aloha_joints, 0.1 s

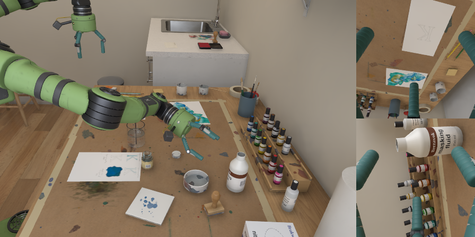R joints 58 63 -81 86 10 -96 -11, 492 -603 127, 15 -93 -33, -62 17 -77, 92. L joints 106 9 -86 86 106 -98 79, 441 -30 293, 0 0 -100, 0 100 0, 102. Torso joints 691. Camera -114 -975 622, 66 56 -50, 67 -74 4
[1.858, 0.163, -1.498, 1.505, 1.847, -1.705, 1.372, 1.00, 1.017, 1.103, -1.422, 1.497, 0.178, -1.675, -0.193, 0.90, 0.691]

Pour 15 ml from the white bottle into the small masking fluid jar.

[1.858, 0.165, -1.498, 1.506, 1.848, -1.705, 1.372, 1.00, 0.989, 1.073, -1.440, 1.350, 0.096, -1.614, -0.135, 0.93, 0.691]
